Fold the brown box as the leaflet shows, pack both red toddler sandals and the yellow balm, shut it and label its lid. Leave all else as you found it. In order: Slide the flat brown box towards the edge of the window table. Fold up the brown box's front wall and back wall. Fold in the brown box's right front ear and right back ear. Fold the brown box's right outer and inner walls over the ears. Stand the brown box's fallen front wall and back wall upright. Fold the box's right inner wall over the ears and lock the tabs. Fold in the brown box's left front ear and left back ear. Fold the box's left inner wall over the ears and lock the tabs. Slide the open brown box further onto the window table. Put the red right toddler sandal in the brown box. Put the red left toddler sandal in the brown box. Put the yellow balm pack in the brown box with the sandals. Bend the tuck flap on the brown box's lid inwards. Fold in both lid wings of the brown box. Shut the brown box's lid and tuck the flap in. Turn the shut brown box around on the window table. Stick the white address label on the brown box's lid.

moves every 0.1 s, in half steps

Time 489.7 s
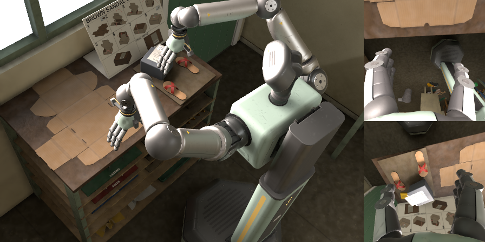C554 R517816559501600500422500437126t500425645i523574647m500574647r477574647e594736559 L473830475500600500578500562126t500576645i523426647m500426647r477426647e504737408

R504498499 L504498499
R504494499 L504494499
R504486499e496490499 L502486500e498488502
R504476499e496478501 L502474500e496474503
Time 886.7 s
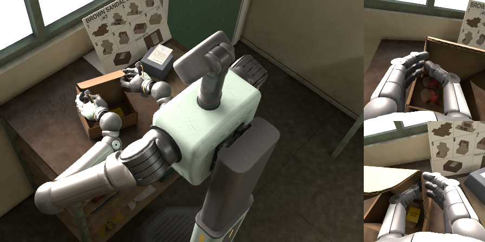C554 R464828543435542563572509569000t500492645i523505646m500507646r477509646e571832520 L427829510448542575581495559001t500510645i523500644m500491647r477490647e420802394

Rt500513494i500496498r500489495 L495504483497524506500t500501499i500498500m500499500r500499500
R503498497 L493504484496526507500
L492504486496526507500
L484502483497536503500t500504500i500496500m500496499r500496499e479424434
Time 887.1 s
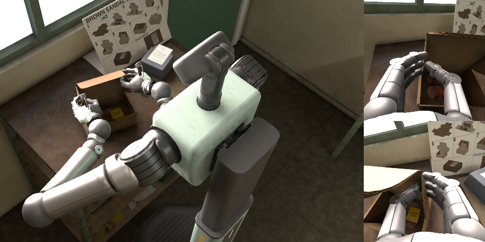C554 R464828543435542563572508569000t500492645i523505646m500507646r477509646e571832519 L425830508462541583591500542002t500510644i523498644m500490647r477490647e416792380

L472500477499550501500t500508501i500488502m500491500r500493500e482408426
L464502471497556500500t500512501i500484503m500488500r500490500e492416433
L464500471499556499500t500502500i500493502m500499500r500499500e498436452
L471498475499550499500t500503500i500495501m500499500r500499500e499458473
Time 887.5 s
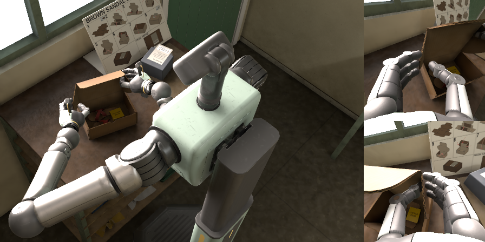C554 R464827543435542563572508569000t500492645i523505646m500507646r477509646e571832519 L418830502496542591600500504018t500518645i523486646m500482646r477483647e414775366

L475496480500544500500t500504500i500494501m500498500r500497500e497474491
L479496484500542500500t500508500i500490500m500493500r500492500e493480504
L481498482500540500500t500511500i500488500m500490500r500489500
L481498482500540500500t500512500i500488500m500489500r500488500
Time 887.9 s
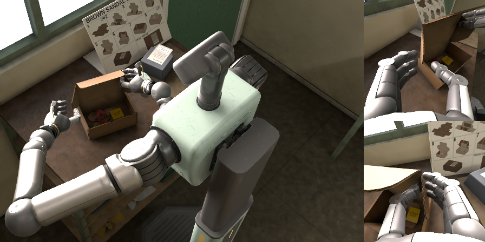C554 R464828543435542563572508569000t500491645i523505646m500507646r477509646e571832519 L413830498524542587596500473032t500525645i523476646m500476646r477476647e413770365

L482498484500540500500t500512500i500488500m500488500r500488500
L477500505500542503500r500492500
L471502527500544503500i500495500m500495500
L468504539501544501500
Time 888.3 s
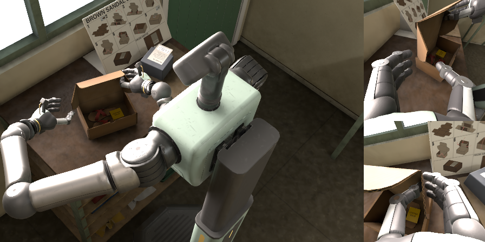C554 R464827543435542563572508569000t500491645i523505646m500507646r477509646e571832519 L407831500551542575583501444050t500535645i523467646m500466646r477466647e408770377

L468504542503542503500
L471504542503542503500
L471502539503542503500e498462673
L474500533501536504500e514468657
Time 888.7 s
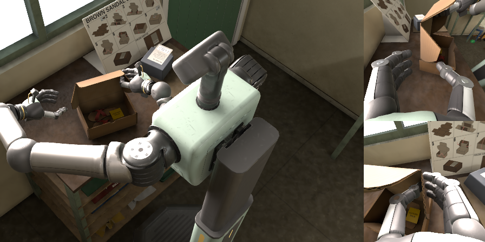C554 R464828543435542563572508569000t500491645i523506646m500507646r477509646e571832519 L400832508571541557561504421051t500535645i523466646m500466646r477466647e405766410

L477498528501530504500e530494639
L481502524500526503500e543524627
L490500515500518503500e539530587
L501500504e520520536
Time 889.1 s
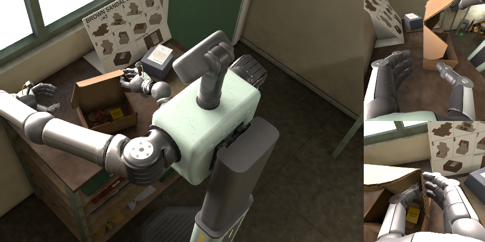C554 R464828543435542563572509569000t500491645i523505646m500507646r477509646e571832519 L396832512579542545547505412051t500535645i523466646m500466646r477466647e412767434

Rt500514493i500497499m500493496 L504500496500502500500e507510513
hold
hold
hold
hold
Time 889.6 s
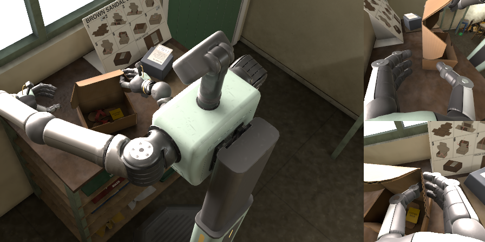C554 R464828543435542563572508569000t500492645i523506646m500507645r477509646e571832519 L396833512579542544546505412051t500535645i523466646m500466646r477466647e412767435

hold
L506498500
hold
hold
hold
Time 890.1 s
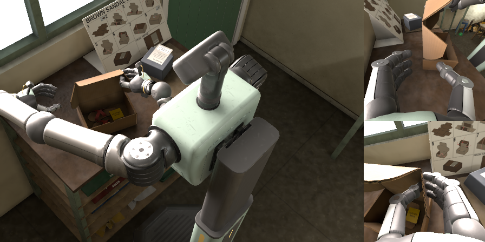C554 R464828543435542563572509569000t500492645i523506646m500507645r477509646e571832519 L397833513579542544546505412051t500535645i523466646m500466646r477466647e412768436

L524498511497510500500t500502500i500498500m500498500r500498500
L545498524496520498500
L556496533494522497500
L554496531494520497500e553544562
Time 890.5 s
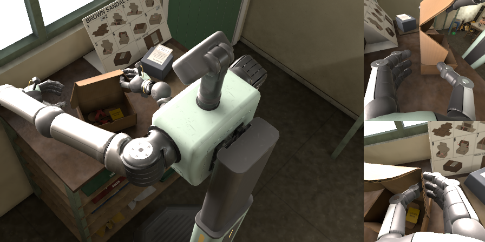C554 R464828543435542563572508569000t500492645i523506646m500507645r477509646e571832519 L402833516584542535538503407054t500537645i523465646m500465646r477465647e419771445

L549496517496512498500e516502523
L548498498e476456484
L546494490
L547498497
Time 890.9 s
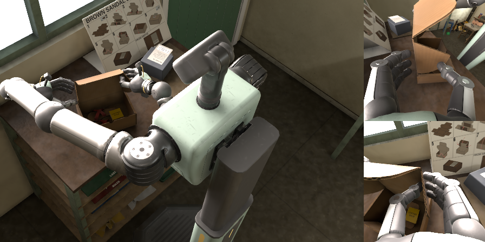C554 R464828543435542563572508569000t500492645i523506646m500507645r477509646e571832519 L414833519586542528531500405054t500537645i523465646m500465646r477464647e416766444

R496496498499506501500m500494498e482512470 L537498501500498500500
R487496501497518503500e454530411 L521498496500492500500
R483498500497526503500e434532372 L507498487500488500500
R482498498499528501500e429518369 L501498480501486501500
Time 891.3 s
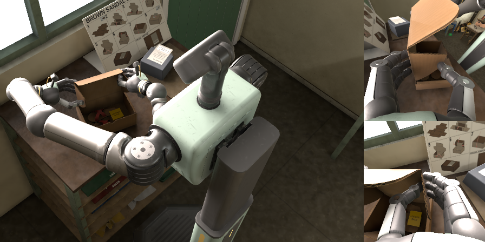C554 R462827544441543569579510561000t500492645i523506646m500508646r477510646e563837503 L419833519585542532536500407055t500537645i523464646m500465646r477464647e412762437

R482498501499528499500e428504383 L502498482501486501500
R486498502497524500500e436492412 L505498485500486500500i500501500
R491498503499510501500e472494453 L506498486500486500500t500500501i500502500
R493498504499490501500e510502482 L507498487499486501500
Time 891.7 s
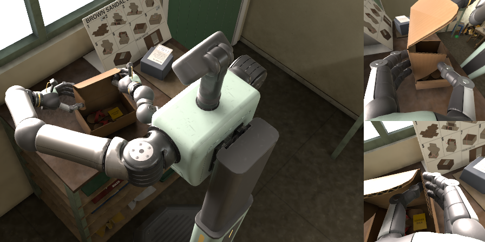C554 R459827544453544576587510548000t500492644i523505646m500508646r477511647e552837484 L418833515581542540544500410055t500537645i523463646m500465646r477464647e407762424

R494498505499478501500m500493497r500486494e534508495 L507498487500488500500
R493498504500474503500e540508501 L509498486500488500500
R490498504500472503500e543508517 L507498485500486500500t500499500
R490498504500472500500 L506498486500486500500e497524456
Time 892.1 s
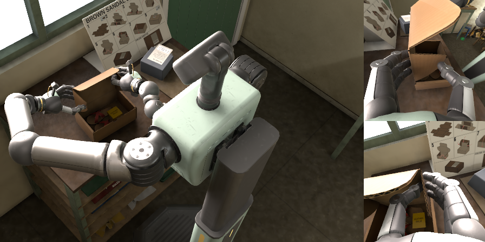C554 R456827545439544566576511564000t500492644i523506646m500508646r477511647e560838484 L419833512576542549554500416056t500538646i523464646m500465646r477464647e405764413

R494498503500480500500 L505498490500490500500e501516469
L504498496500494500500e499506484
Le499502499
Lt500498499
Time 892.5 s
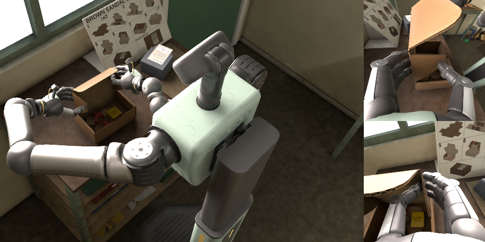C554 R455827545434544561570510570000t500492644i523506646m500508646r477511647e565839489 L419833511573542553559500419055t500538645i523465646m500465646r477464647e405767408

hold
hold
R491498503497506503500 L509500489501490501500i500500501
R483498502496510504500 L516500479504482504500i500500501
R492498494497508506500 L516500476510486510500i500501500
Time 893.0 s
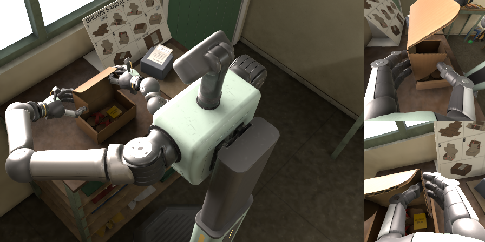C554 R453828546435544562572511568000t500492644i523505646m500508646r477511647e561838487 L420833510570542557563501422054t500536645i523464647m500465646r477464647e405769400

R507500487 L515498483514494515500i500501499
R519502488 L517498489515498516500t500501500i500502499
R519500491 L519500493512500516500
R511500495 L511500495508500512500
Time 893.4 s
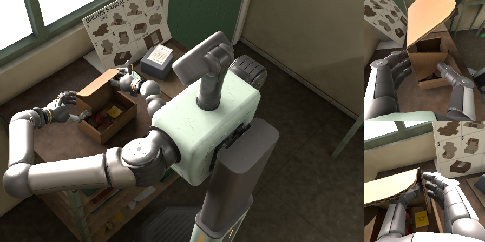C554 R455828543435543563574513566000t500492644i523505646m500508646r477511647e563839485 L423833506563544564565517426054t500537645i523464646m500465646r477464647e405769391

hold
R501498499
hold
hold
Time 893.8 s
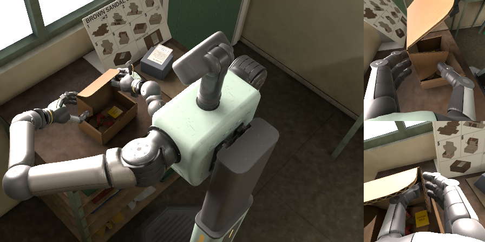C554 R455828543436543563574513566000t500492644i523505646m500508646r477511647e563839485 L423833506562544565564519426055t500537645i523464646m500465646r477464647e406769390

hold
Ri500498499r500485493 Li500500501
Lt500500501i500500501
R503500500
Li500501500
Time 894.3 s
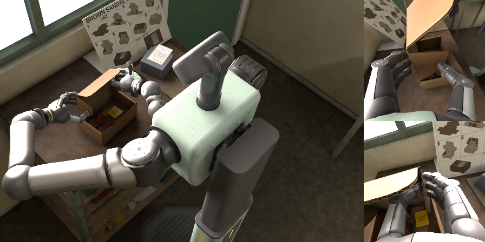C554 R455828543436543563574513566000t500492644i523506646m500508646r477510646e563839485 L423833506562544565564519426055t500538645i523464647m500465646r477464647e406769390

Li500501499
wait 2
R507506499500488500500t500507497i500499500m500496499r500493497
R510516496500476500500t500499500i500499500m500499500r500499500 Lt500499499
R514520495501472501500i500501500m500501500r500501500e592496562
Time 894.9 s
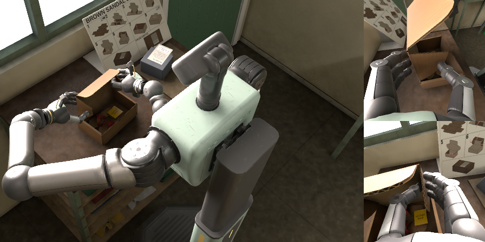C554 R455830543431543557568512573000t500491645i523506646m500509646r477511646e571839490 L423833506562544565565519426055t500538645i523464646m500465646r477464647e406769390

R514520492501472501500e592488562
R513520490501470501500t500499500i500502500m500501500r500501500e582482557
R510522490501470501500m500501500 Lt500499500
R509522489500470500500t500495500i500505500m500505500r500505500
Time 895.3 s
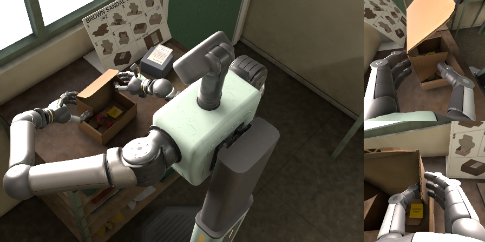C554 R457834541420542542551511585003t500490645i523509647m500511647r477513647e589836502 L424833506562544565564519426055t500537645i523464646m500465646r477464647e406769390

R509522489500468500500t500491500i500511499m500510499r500509499
R510520490501468501500t500489500i500513499m500513499r500509500
R512520492501470501500i500512499m500512499r500506500
R512520492500470500500i500509499m500506500
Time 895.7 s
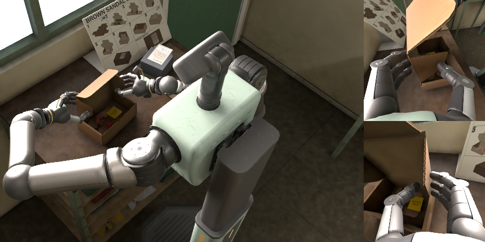C554 R459839539413542526533510594021t500482645i523520646m500521646r477521647e598830512 L424833506562544565564519426055t500537645i523464646m500465646r477464647e406769390

R509518492500472500500i500502500m500500501
R506512495500482500500i500498500m500496501r500499500
Ri500495501r500498500
Ri500495501m500495500
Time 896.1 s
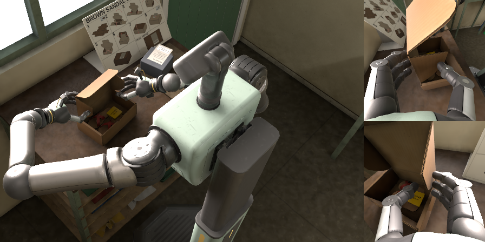C554 R460842538410542512517510598028t500479645i523525646m500524647r477522647e600827519 L424833506562544565564519426055t500537645i523464646m500465646r477464647e406769390

Ri500495500
R501498499i500495500m500497500
Ri500495499
Ri500495499m500498499
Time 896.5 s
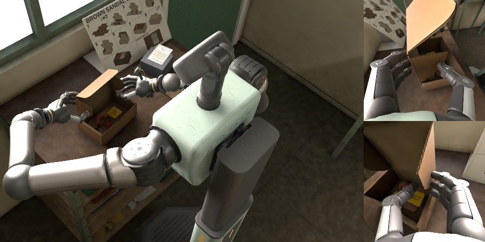C554 R460842538410542512517510598024t500479645i523521647m500520647r477520647e600827519 L424833506562544565564519426055t500537645i523464646m500465646r477464647e406769390

Rm500500499
Ri500496499m500501500 Lt500500501
hold
R501498499499500501500m500501500
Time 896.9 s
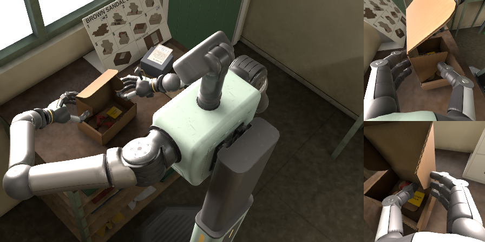C554 R460842538410542512517510598024t500479645i523520647m500521647r477520647e600827519 L424833506562544565564519426055t500538645i523464646m500465646r477464647e406769390

R502498496493504501500m500499500
R502500496484506501500m500499500 Lt500499500i500501501
R502500496480506502500
R502502496483504502500
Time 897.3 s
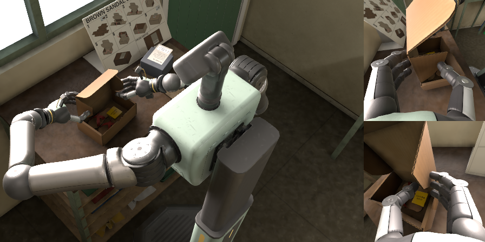C554 R460842537410542511521522595024t500479645i523519647m500520647r477520647e600828518 L424833506562544565564519426055t500538646i523464647m500465646r477464647e406769390

R502506496 Li500501500
R503510497 Lt500499499
R503508497500500500500
Li500501499
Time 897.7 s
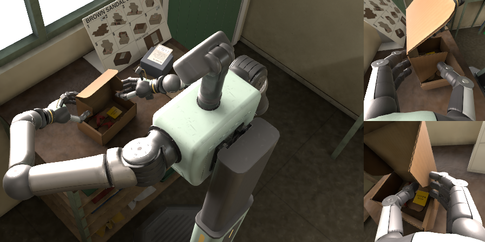C554 R460843537410541510521524595024t500479645i523519647m500520647r477517646e600828517 L424833506562544565564519426055t500537645i523464647m500465646r477464647e406769390

Ri500499499r500503501 L503500500
Rr500504501
R501506499r500505502
R501508499
R501512499i500500501r500506502
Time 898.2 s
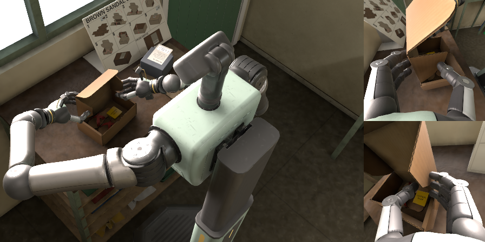C554 R460843537409541510521524595024t500479645i523519646m500520647r477517646e600828517 L424833506562544565564519426055t500537645i523464646m500465646r477464647e406769390

R501514499r500507502
R503514497r500508502 Li500502500
Rr500509503
Ri500500499r500510503
Rr500511503
Rm500499499r500512503 Lt500500501
R503514497500498497500r500513504
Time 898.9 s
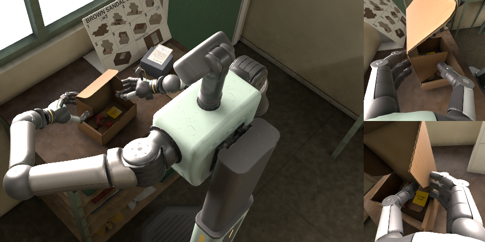C554 R460843537409541510521523595024t500479645i523520646m500520647r477517645e600828516 L424833506562544565564519426055t500537645i523464647m500465646r477464647e406769390

R504516493510494496500
R506518489519492493500r500513504 Lt500499500
R507518487521490494500i500499501m500499500
R509520489521490494500 L503498500
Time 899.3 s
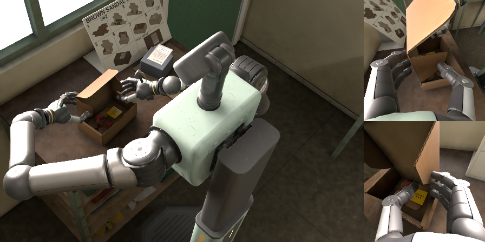C554 R461844535410541511516509598024t500479645i523522647m500520646r477520647e601827517 L424833506562544565564519426055t500537645i523465647m500465646r477464647e406769390

R510520490513492493500r500511503 L507500493501496501500
R510518493m500500501 L512502486503492503500
R511516495500498497500i500496499 L516502482503490503500
R511518495500500497500 L515500483505490506500
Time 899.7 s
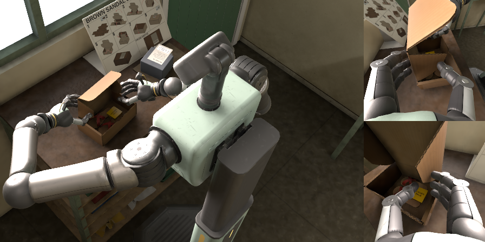C554 R462844533410542510513504599024t500479645i523522648m500520647r477521647e603827517 L425834503558544569568521430055t500537645i523464647m500465646r477464647e407770385

R513516496i500495498 L515504486510494513500
R514516495r500510502 L516508488515498519500
R514516495 L517512486516500520500
R514518495r500509502 L516510488514500520500
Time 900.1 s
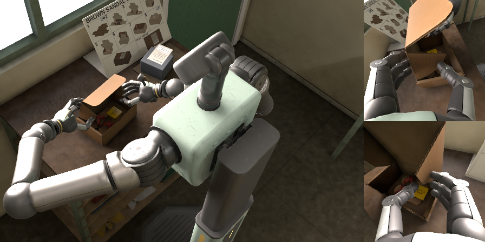C554 R464844532410542511513503599024t500479645i523520646m500520647r477522647e605826516 L428836500550544575566538435055t500537645i523462647m500464646r477464647e408771377

L513506493508500512500i500505499
R506514500 L504500499t500499499
Rr500506501 Li500501500
Rr500503500 Li500499500
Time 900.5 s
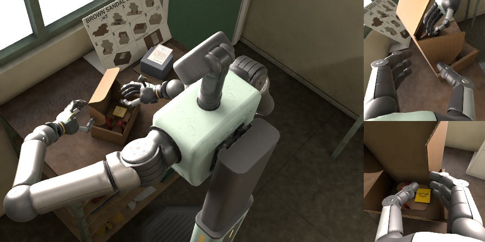C554 R464845531410543511513504599024t500479645i523520646m500520647r477526649e605826515 L429836499548543576564541436054t500537645i523466646m500464646r477464647e409771375

R504504502r500501499 Li500498501
Ri500498500r500500499
Rr500500499 Lt500501500
Rr500500499
Rr500500499 L501500501t500501501
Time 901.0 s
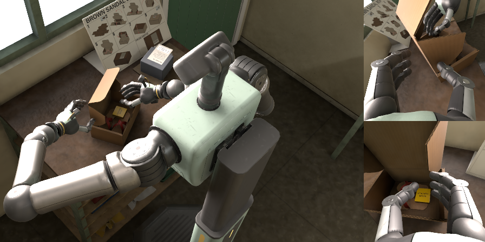C554 R465846531410543511513504599024t500479645i523519646m500520647r477523647e606826515 L429836499548543576564541436055t500537644i523464647m500464646r477464647e409771375

Rr500500501
Rr500500501 L501500501
hold
Lt500499500
Ri500499500r500501500
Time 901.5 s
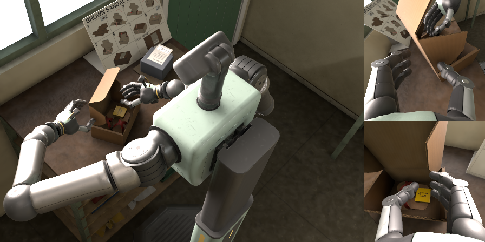C554 R465846531410543510514504599024t500479645i523519647m500520647r477521647e606826515 L429836500548543576564541436056t500538645i523464647m500464646r477464647e409771375

R507490507r500501500 L502502493
R516476520 L499506484
R533476535 L499524482t500499500
R554488545r500499500 L500548486
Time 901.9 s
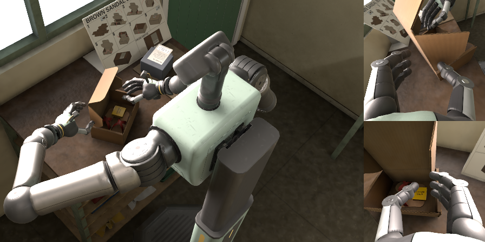C554 R468843536410543511514504599024t500479645i523519647m500520647r477521647e609823519 L428839497548543576564541436056t500538645i523464647m500464646r477464647e410772374

R551512534 L500570494
R534536509i500501500 L499582501e501534533
R519536488 L497564508
R511516476 L494526517501500501500
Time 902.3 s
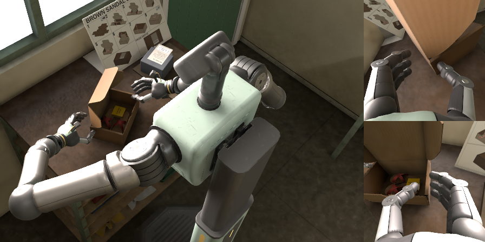C554 R476847540410543510513504599024t500479645i523519647m500520647r477520647e616819518 L428854497549544576564541435055t500537645i523464647m500464646r477464647e410778379

R512502472 L490504521
R518500472 L485498522
R520500475r500498499 L484498524
R522498477e520488492 L482498525
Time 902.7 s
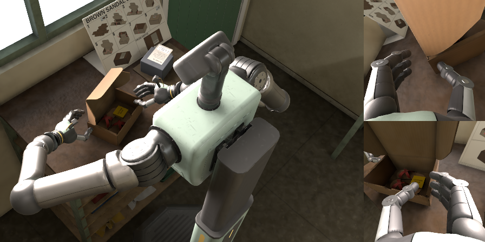C554 R479848533410543510513504599024t500479645i523520647m500520647r477522647e620818514 L424855502549543576564542435055t500537645i523464647m500464646r477464647e409780384

R519498476r500497499 L484498526
R516498474 L487498527
R516500471 L488498525
R516500471r500497499 L488496525
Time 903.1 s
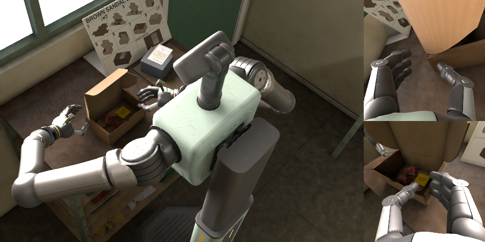C554 R483848528410543510513504599024t500479645i523520647m500520647r477520647e624816511 L421855508549543576564542435055t500537645i523464647m500464646r477464647e409781390

R512500481 L492498518
R505498490
L501498501
R501500499r500499500
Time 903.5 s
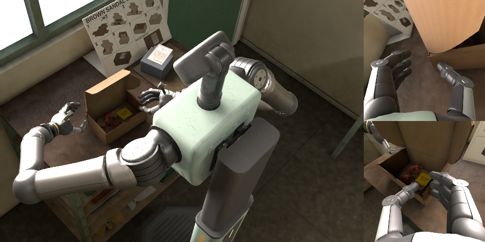C554 R484848526410543510513504599024t500479645i523520647m500520647r477519646e626816509 L419855510548543576564542435055t500537645i523464647m500464646r477464647e409781393

hold
Lt500500499
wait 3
R500498497 L500498497t500500501
Rr500499501
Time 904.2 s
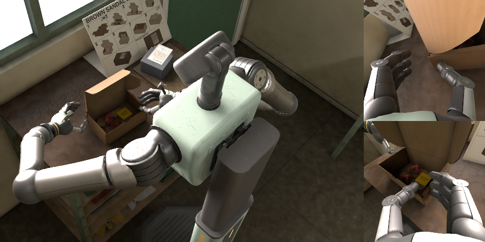C554 R484849526410543510513504599024t500479645i523520647m500520647r477519646e626816509 L419855510548543576564542436055t500537644i523464647m500464646r477464647e409781392

Rr500500501
hold
hold
R511486523506486503500t500498500i500502500m500502500r500501500 L495492489
R520474544511474503500t500495500i500505500m500505500r500505500 L486484480t500501500
